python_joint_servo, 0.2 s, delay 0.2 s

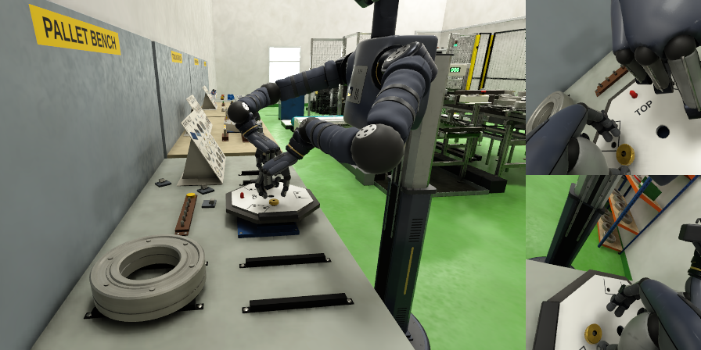R joints 73 18 -89 86 111 -81 -88, 407 11 132, 0 1 -100, -88 48 1, 41, tips 15 19 124, 24 75 126, 6 75 125, -10 40 66, -22 39 60. L joints 50 51 -85 134 17 -84 85, 403 151 104, 0 0 -100, -100 -1 0, 41, tips 15 -19 125, 23 -74 126, 7 -75 126, -10 -40 66, -21 -39 59. Torso joints 810. Base. Camera 496 1029 463, -6 -94 -32, -100 7 0
right.servo_j([1.266, 0.312, -1.561, 1.496, 1.941, -1.406, -1.531])
right.gripper.move(0.041)
right.move_thumb(0.015, 0.019, 0.124)
right.move_index(0.024, 0.075, 0.126)
right.move_middle(0.006, 0.075, 0.125)
right.move_ring(-0.010, 0.040, 0.066)
right.move_little(-0.022, 0.039, 0.060)
left.servo_j([0.870, 0.896, -1.476, 2.347, 0.298, -1.473, 1.486])
left.gripper.move(0.041)
left.move_thumb(0.015, -0.019, 0.125)
left.move_index(0.023, -0.074, 0.126)
left.move_middle(0.007, -0.075, 0.126)
left.move_ring(-0.010, -0.040, 0.066)
left.move_little(-0.021, -0.039, 0.059)
torso.move(0.810)
base.move(0.000, 0.000, 0.000)

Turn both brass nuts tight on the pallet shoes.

right.servo_j([1.245, 0.209, -1.595, 1.367, 1.910, -1.554, -1.805])
right.move_thumb(0.015, 0.018, 0.124)
right.move_little(-0.021, 0.039, 0.060)
left.servo_j([0.871, 0.895, -1.476, 2.346, 0.301, -1.474, 1.484])
left.move_index(0.023, -0.075, 0.126)
